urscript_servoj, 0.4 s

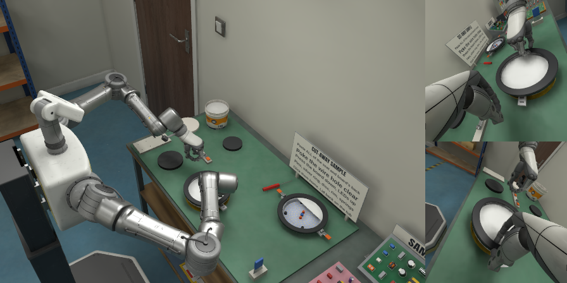R joints 50 72 -56 121 91 -57 -14, 544 -244 59, -10 -8 -99, 33 94 -11, 6, tips 17 34 122, 19 64 123, 7 48 68, -11 46 61. L joints 75 46 -79 118 53 -54 48, 597 -9 99, 0 0 -100, -65 76 0, 0, tips 18 -43 123, 20 -55 124, 7 -47 74, -11 -44 66. Torso joints 661. Base. Camera -85 -1174 1402, 42 62 -66, 83 -56 0
servoj([0.8814, 1.2588, -0.9701, 2.1135, 1.5938, -0.9989, -0.2464]) # right
rq_move(240) # right
set_thumb([0.017, 0.034, 0.122]) # right
set_index([0.019, 0.064, 0.123]) # right
set_middle([0.007, 0.048, 0.068]) # right
set_ring([-0.011, 0.046, 0.061]) # right
servoj([1.3011, 0.8041, -1.3797, 2.0641, 0.9320, -0.9463, 0.8382]) # left
rq_move(255) # left
set_thumb([0.018, -0.043, 0.123]) # left
set_index([0.020, -0.055, 0.124]) # left
set_middle([0.007, -0.047, 0.074]) # left
set_ring([-0.011, -0.044, 0.066]) # left
set_torso([0.661])
set_base([0.000, 0.000, 0.0000])

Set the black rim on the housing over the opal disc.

servoj([0.8625, 1.2511, -0.9773, 2.1113, 1.5677, -0.9808, -0.2501]) # right
rq_move(255) # right
set_thumb([0.018, 0.042, 0.119]) # right
set_index([0.020, 0.056, 0.119]) # right
set_ring([-0.011, 0.045, 0.061]) # right
set_thumb([0.018, -0.045, 0.122]) # left
set_index([0.020, -0.053, 0.122]) # left
set_base([0.000, 0.000, 0.0002])
